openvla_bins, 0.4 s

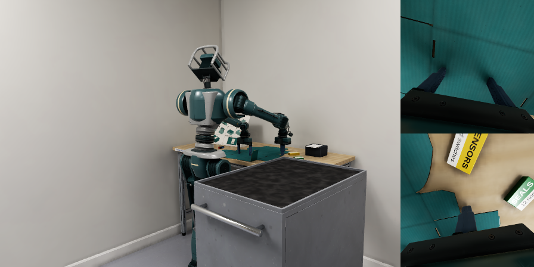R 605 147 2362, 3 99 15, 71 8 -70, 0. L 342 151 2477, 3 99 14, 71 8 -69, 96. Base. Camera 533, -3 -99 -14

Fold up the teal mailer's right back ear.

129 138 129 128 128 128 0 128 128 128 128 128 128 223 128 128 128
